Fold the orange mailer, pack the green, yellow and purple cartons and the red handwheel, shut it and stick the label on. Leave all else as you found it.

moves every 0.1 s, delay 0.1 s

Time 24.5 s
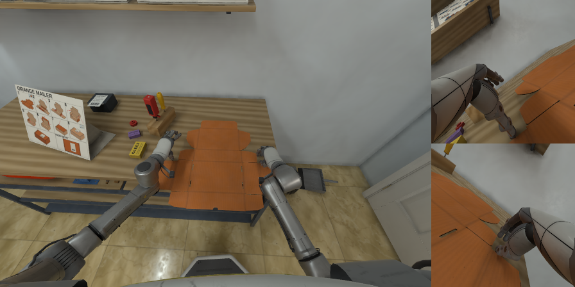C550 R558672369494589545489454588023t515530635i525569636m506569636r489570631e580648239 L452664382514577562482564425104t508517630i525388635m506387635r489387631e398636257 E497550

R493467491t499491500 L505469488t501495502e476484506
R491464485t501505499 L507468481t501491504e475483503
R492468485t502510499 L506471481t501492503e480486502
R494478490 L505480487
R498490495t501505500 L503491495500501500500
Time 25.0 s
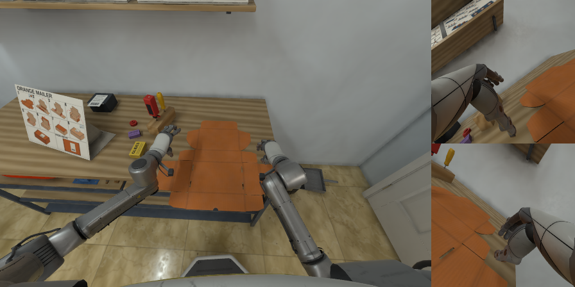C550 R555656365495589546489454588033t514524634i525574636m506573635r489574631e582648239 L455649376514576563483565426104t509511633i525388635m506387635r489387631e388629259 E497550

R500498499 L501498499
hold
hold
hold
hold
hold
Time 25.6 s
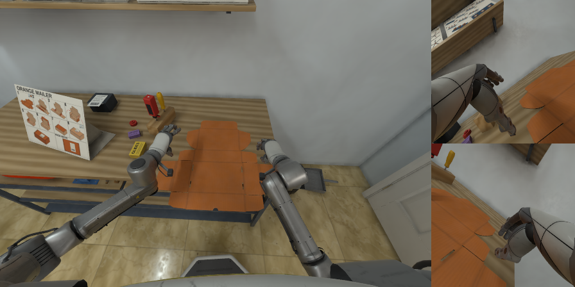C550 R554655364494589546489454588030t515528634i525574636m506573635r489574631e582648239 L455648375515576563482565426104t509510633i525388635m506387635r489387631e387628258 E497550

hold
hold
R500500500
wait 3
R497501483501495500500t500497500i500503500m500503500r500503500 L506501497498506503500
R492502466501488501500 L512503494495513506500
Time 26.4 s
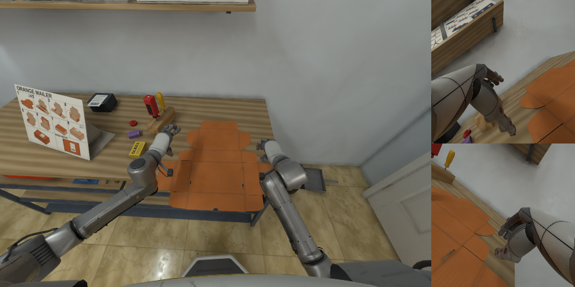C550 R554655364494589546488454588030t515528634i525574636m506573635r489575631e582648239 L456649375515577562481564426104t509510633i525388635m506387635r489387631e387628258 E497550

R489503453501484501500 L515503492494516507500
R488504448501482501500m500501500 L515503492494516507500
R487505447501481501500 L515504492494516507500
R486506447501480501500 L515504493494516507500
R486506446501480502500 L515504493493516507500
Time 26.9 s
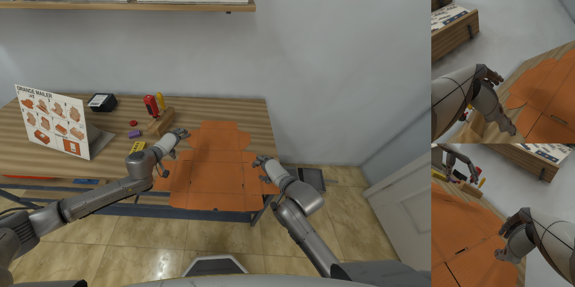C550 R547658339480588544463452579036t514525634i525577636m506576635r489577631e600640221 L463651372520585549453553429104t509510633i525388635m506387635r489387631e377614270 E497550

R486506446501480502500 L515504493493516507500
R482508448502482503500 L514504493493516507500
R478512452504485504500 L514504493494516507500
R472518457507491507500 L514504493494516507500
R467523461510496510500 L514504493493516507500
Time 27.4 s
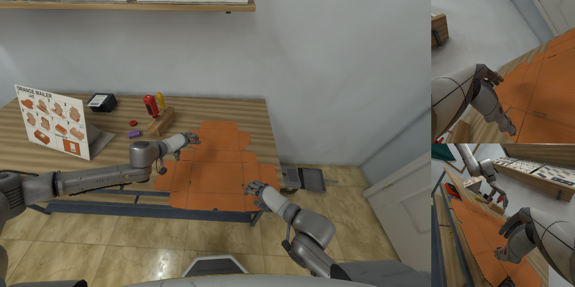C550 R535664310463583542444444561036t514525634i525577636m506577635r489577631e616625203 L472655367520592532426536444104t509510633i525388635m506387635r489387631e374592290 E497550

R463525464511499511500 L515503492493516507500
R462527471510500511500 L515503492493516507500
R463526493507500507500 L516503493493516507500
R466523517503499503500 L516504494494516508500
R475513532 L517504494494516508500
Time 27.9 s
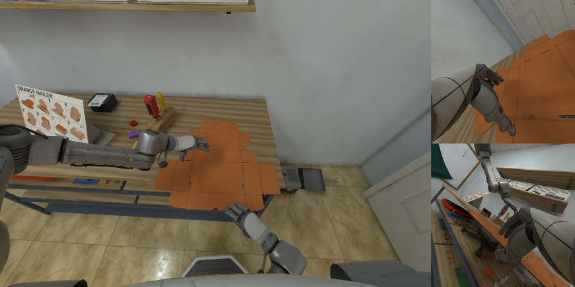C550 R515677304452569553453428550036t514525634i525577636m506577635r489577631e597633197 L480658363515598516408520465104t509510633i525388635m506387635r489387631e384571311 E497550

R485504534 L516504494493516507500
R494499521 L516504493493516507500
R499498506500500500500 L516505493494515508500
R501498499 L518508493495514507500
L520512493496512506500
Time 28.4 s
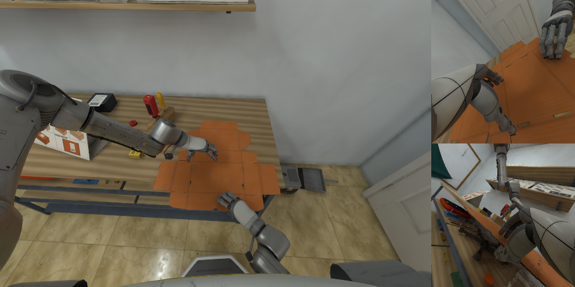C550 R511678313451569553452428551036t514525634i525577636m506577635r489577631e594638205 L487661359506600504401506489104t509510633i525388635m506387635r489387631e400556323 E497550

L522520495497507504500
L521525497
L513523498
L504516499
L500513499
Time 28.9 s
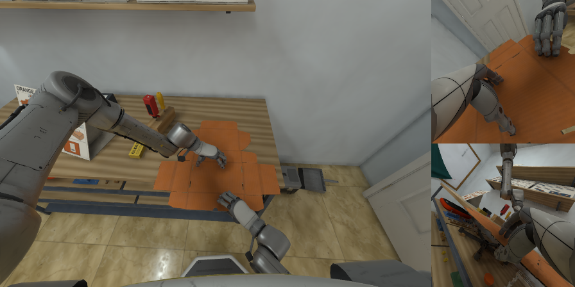C550 R511678313451569553453428551036t514525634i525577636m506577635r489577631e594638205 L496672358501600500400501497104t509510633i525388635m506387635r489387631e417560329 E497550

L500512498
L499510498
hold
Lt500499501
Lm500498502
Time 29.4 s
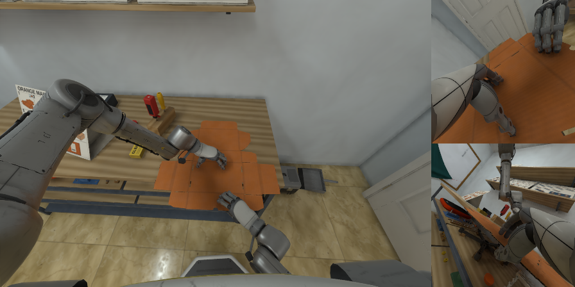C550 R511678314451569553452428550036t514525634i525577636m506577635r489577631e594638206 L496674359503600501400503497104t509512632i525388635m507388634r489387631e417564330 E497550

Lt500498501
hold
R500493500 Lm499497502
R500480501 Lt500498501
R501471504
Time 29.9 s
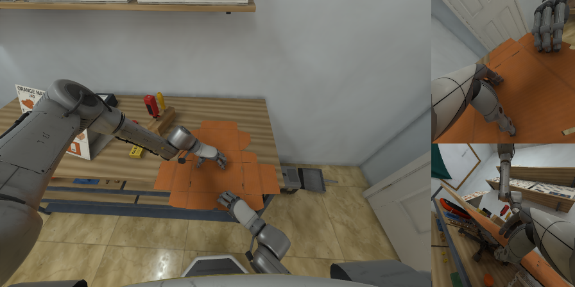C550 R511676314451569553452428550037t514524634i525577636m506577635r489577631e594638206 L496674359503600501400503497104t509511633i525388635m507388635r489387631e416564329 E497550

R501469508
R501470514 Lm499496501
R501472519t501504500
R502477524 Lt500498501
R502482528t501507499
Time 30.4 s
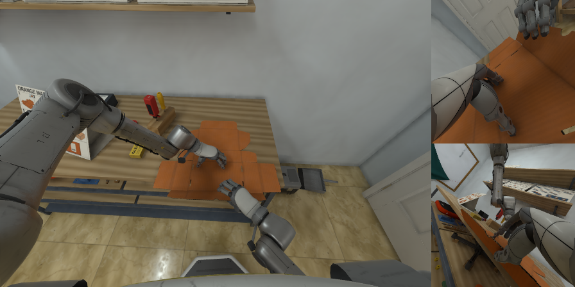C550 R511661320451569553453428551042t513519635i525577636m506577635r489577631e595639209 L496674359503600501400503497104t509511633i525388635m506388635r489387631e416564330 E497550

R502488532t502510499 Lm501496501
R502495533t502511499 L499511497t500498501
R502501533t502511499
R502508532t502511498 Lm502497501
R501510524t501508498 Lm503497501
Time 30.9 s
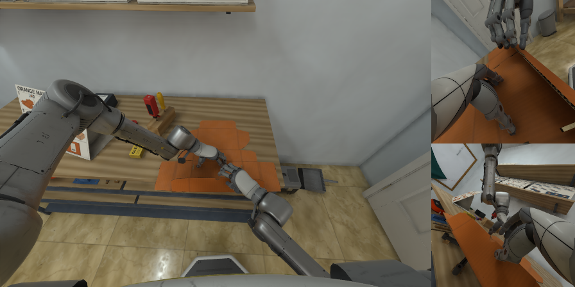C550 R512658335451570552453428551035t514526634i525577636m506577635r489577631e597642224 L496674359503600501400503496104t509509633i525388635m505387635r489387631e416564329 E497550

R501506512
R500498495t500501500 Lt500499500m503497501
R499490477t500498501 Lm503497501
R498488463t499496501 Lm504497501
R497491457t499494502
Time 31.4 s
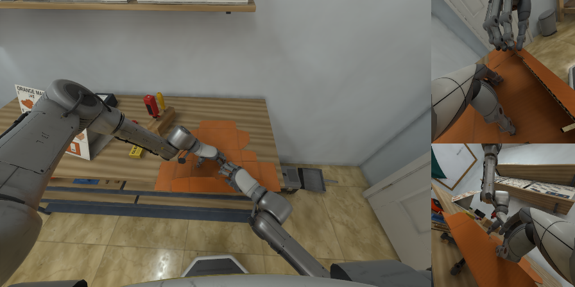C550 R512657331451569553452428551030t515531633i525577636m506577635r489577631e597641221 L496674359503600501400503496104t509510633i525388635m505387636r489387631e416564329 E497550

R498495465t499494501
R499498482t499496501
Lm504497500
Rt500499500 Lm504498500
hold
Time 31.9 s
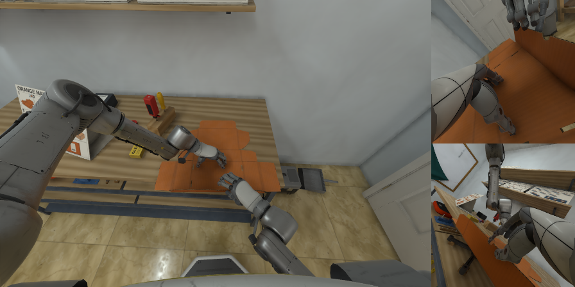C550 R511655322451569553453428551036t514525634i525577636m506577635r489577631e597639212 L496674359503600501400503496104t509510633i525388635m506386635r489387631e416564329 E497550

Lm504498501
R500498499 L499507496
R500484497 L499493496t500498501
R500471496499499500500t500502500i500497500m500499500r500498500 L498478497498501501500t500498501m504499501
R501473500497495496500t501505500i500494500m500495500r500495500 L493470503496497499500t500499500m500502500
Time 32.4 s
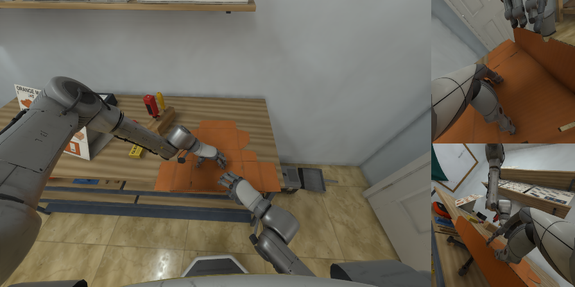C550 R511651321451570553452428551036t514524634i525577636m506577635r489577631e597639211 L496672358502600500400502496104t509509633i525388635m510384636r489387631e416562329 E497550

R502485505495491491500t500501500i500494500r500495500 L484473507492492496500t500501500m497503500e487484498
R503495511493489489500t500499500i500494500m500495500r500495500 L478481511489489494500t500502499m497502499e481494494
R502500514492488488500i500494500m500495500r500495500 L475487513487488494500
R503502514492488488500i500494500m500495500r500495500 L475490513487487493500
R503502513491487488500t500499500i500493500m500495500r500495500 L475489513488487493500
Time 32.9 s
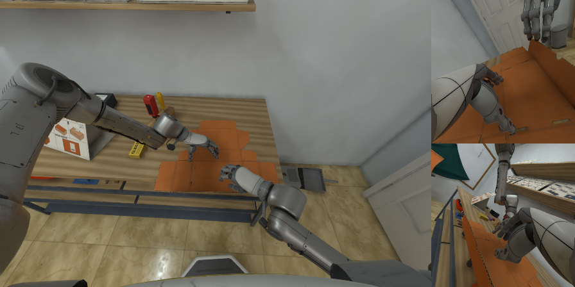C550 R512647325457583536433444548026t514526634i525567636m506569635r489569632e613635234 L487661362512598484403508479104t509510633i525388635m507387635r489387631e409554327 E497550

R503502513491487488500i500493500m500495500r500495500 L475489511488487493500
R502502513492488488500i500493499m500495500r500495500 L474489511488487494500
R500504513492488488500i500493499m500495500r500494500 L474490512488487494500
R499506512492488487500m500495500r500494500 L475489512488487493500
R496512514494488486500m500495500r500494500 L475490511488487493500e488508493
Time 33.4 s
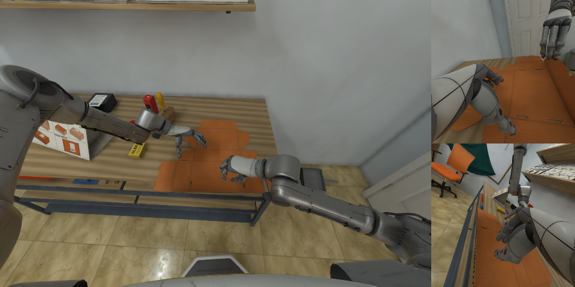C550 R514650331471595514413468537018t514525634i525556635m506561635r489561632e626618269 L474655369530590468412512453104t509510633i525388635m507387635r489387631e401554323 E497550

R492519514496489485500i500499500m500495500r500495500e483484548 L474490511488487494500e488510493
R489526511498491486500t501508499i499498499m500499499e477497536 L475491511488487494500e489513493
R488532505500493489500t502519496i498492497m500497498 L475491512488487493500e489514492
R491535497502496493500t501505500i500500501m500498500 L477493512488487493500
R495534490503498497500t500502501 L479497512488487493500e497517496
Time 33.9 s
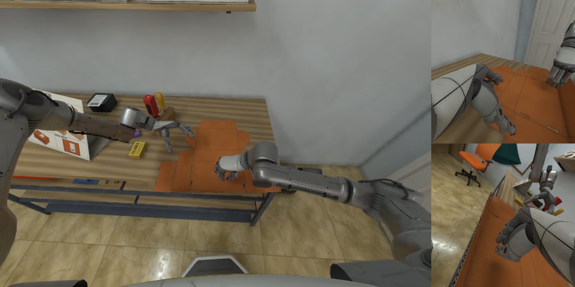C550 R510665336493600507403492522000t517537632i524551634m506555634r489555632e617614289 L461649376551575458430508429104t509510633i525388635m507387635r489387631e393559318 E497550

R498521491t500500502m500500501 L484500510488487493500e497521495
R500508496t501504501 L488502507488487494500e498521497
Rt501506500 L490504506488487494500
Rt501506500 L492504506488487493500
Rt501506500 L493505506488487493500
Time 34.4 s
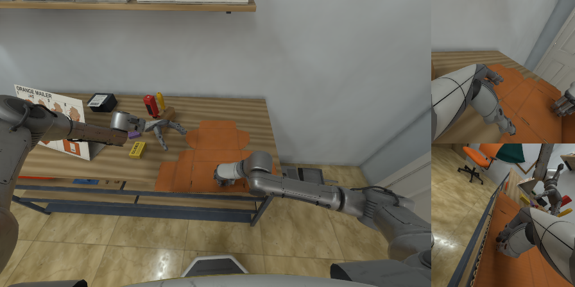C550 R510671334494599509403492522000t517539634i525554636m506555635r489555632e616617287 L455650380568560457447499415104t509510633i525388635m507387635r489387631e391566316 E497550

Rt501505500 L493506505488487494500
Rt500505498i499497498m500498499 L493506505488487494500
Rt502518493i498490496m500495498 L493507505488487494500
Rt502521491i497488494m499494497 L493507506488487493500
Rt501513496i499495498m500498499 L494507506488487493500
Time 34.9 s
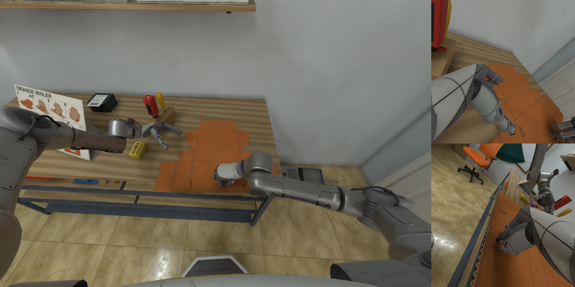C550 R510671334494599509403492522000t517544634i525552635m507553634r489555632e616617287 L451653384584541464467483407104t509510633i525388635m507387635r489387631e390572314 E497550

Rt501503499i500501500m500501501 L494508506488487494500
Rt500502499i501501500 L494508506488487494500
Ri501502500m500501500 L494507505488487494500
L495507505488487494500
Ri500502500 L494507505488487494500
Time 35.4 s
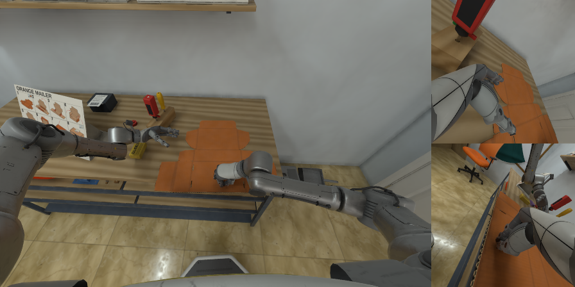C550 R510671334494599509403492522000t517542634i525552635m506553635r489555632e616617287 L448656389595523477487465407104t509510633i525388635m507387635r489387631e390578312 E497550

L495507505489487494500
Rt501503499 L497504503494492496500
L500501499498497499500
Ri501502500
Ri501502500 L500498499
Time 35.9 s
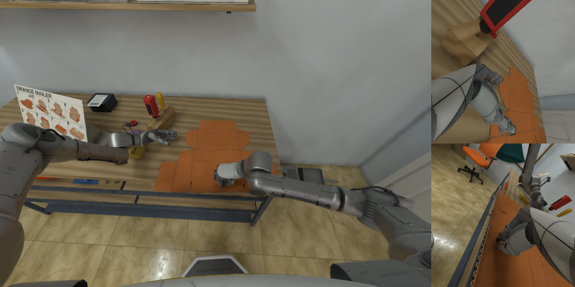C550 R510671334494599509403492522000t517542634i524552635m506554635r489555632e616617287 L446659391598514489497454411104t509510633i525388635m507387635r489387631e390581310 E497550

R500500498i501502500
R500505497504500500500t501503499
R500510496508500500500
R501510495513500499500
R501508494517500499500
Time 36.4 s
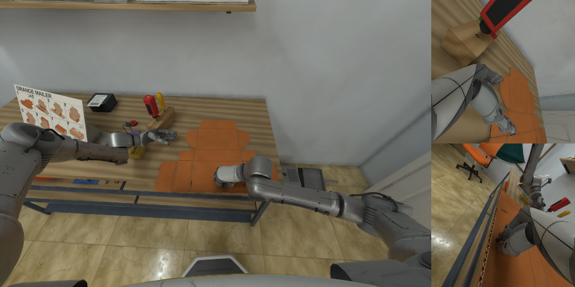C550 R510674334494598519403490521000t517543634i525553635m506554635r489555632e615622281 L446659391598514489497454411104t509510633i525388635m507387635r489387631e389580310 E497550

R500509493519500499500t503513494i499496497m500496498
R500509494518500499500t505525488i497489494m499493497
R500506496512500500500t506530484i496485491m499491496
L503499499
Ri496482491 L516500498e506500505
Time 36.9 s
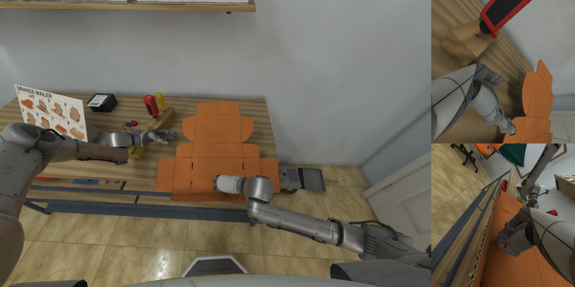C550 R510676333495591542403486518000t518548631i520557635m506549633r489555632e613630267 L446659392598514489497454411104t509510633i525388635m507387635r489387631e390581311 E497550

Rt505526487m500496497 L530501498e509500507
Ri500479490 L540502497
R501501499 L543501496
Ri496479490 L541501496
Rt504521489i498481492m500498499 L535501497
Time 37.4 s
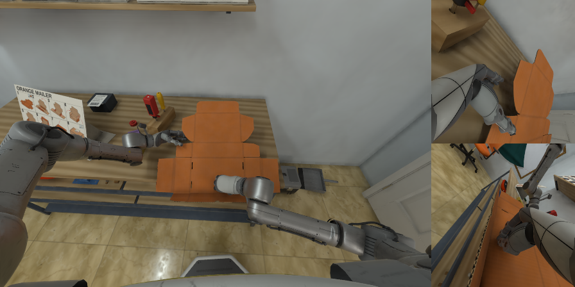C550 R509676332495590542403486518000t519550631i523557636m506548632r489555632e613630267 L464660391598514489497454411104t509510633i525388635m507387635r489387631e392581313 E497550

Rt503513493i499486494m500501500 L521501498
R500501501499501499500t501505497i502490497m500502501
R500498502494500500500t499496500i505495499m500504502
R501496503489500500500t499494501i501498500m500504502
R501495505486500501500
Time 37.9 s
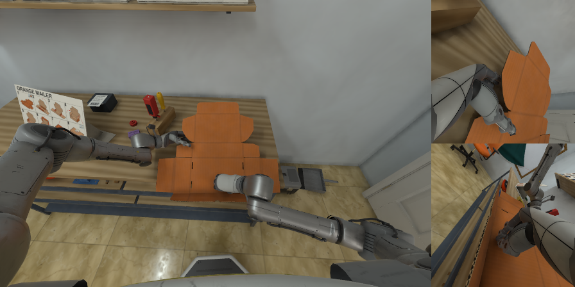C550 R510675333495594535403487519000t518547631i526556636m506550633r489555632e614627272 L471660390598514489497454411104t509510633i525388635m507387635r489387631e395583313 E497550

R501496505486500501500m500504502
R501494504486500501500
R501492505486500500500r500501500
R502483510491500500500t499495501i500505501m501506501r500506500
R504476517496501500500t498486502i500515502m501513501r500515501
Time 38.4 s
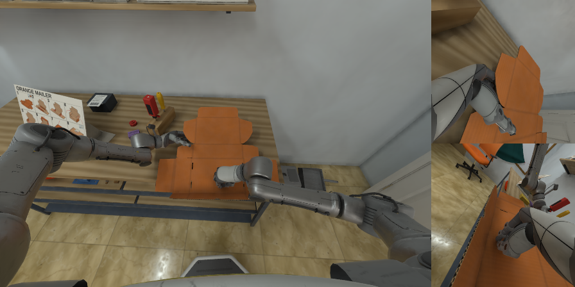C550 R510672335494599513403491521000t517543632i526557636m506555635r489557632e616618286 L471660390598514489497454411104t509510633i525388635m507387635r489387631e394583313 E497550

R503482523496506500500t497482502i500515500m500518501r500519501
R501493526493512500500t498486501i500517500m500513500r500512499
R499503524492512500500i499509499m500510500r500507499
R499509518494509500500
R499512510498505500500i500500499
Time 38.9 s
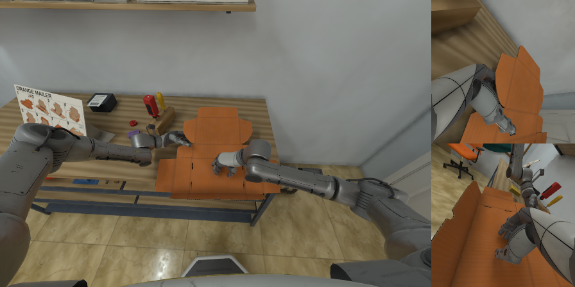C550 R511669346495600503407494536034t514525634i525577637m506574636r489575631e613615292 L471660390598514489497454411104t509510633i525388635m507387635r489387631e394583313 E497550

R500515503500502500500r500501500
R501517499t500501500
R502518498i500499500 L501498499
R501515498t500501501
hold
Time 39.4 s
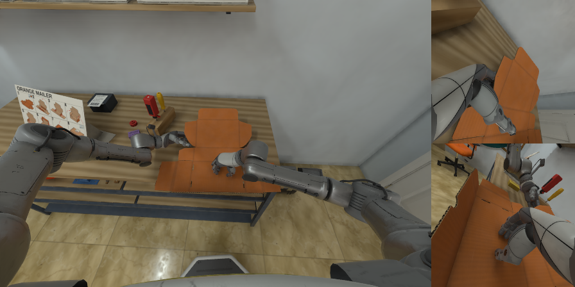C550 R510674349496600503408495539034t515526633i525575636m507576636r489576631e610618293 L471660390598514489497454412104t509510633i524387634m507387635r489387631e395583314 E497550

hold
hold
L502498496507499503500i502502500
Rt500501502 L504496490514499507500
L505494485516499509500i502502500
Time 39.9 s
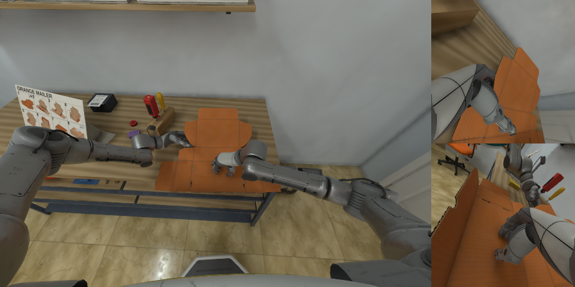C550 R510674349497600502408496539034t514525634i525575636m507576636r489576631e609617294 L472660389598520492500462407104t509510633i525387634m507387635r489387631e390586310 E497550

L507494481516499509500i501504502
L509494478515499509500i500506502
L508494477514499509500i500505502
L505496479515499508500
Rt500501500 L503499481516500507500
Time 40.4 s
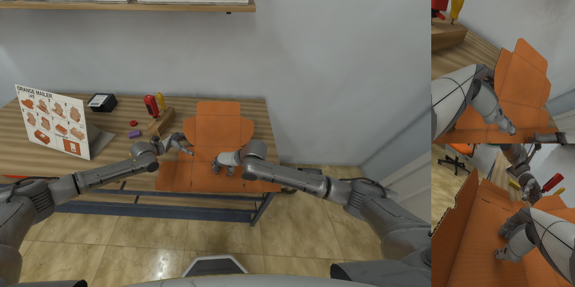C550 R510673350497600502408497539034t514526635i525575636m507576636r489576631e610617294 L474658379593537502506489401104t509510633i525387635m507387635r489387631e383612282 E497550

L504502482517501507500
L504504482518501506500
L505505483518501506500i501504501
L505505484517502506500
Rt500501500 L506505485516503507500
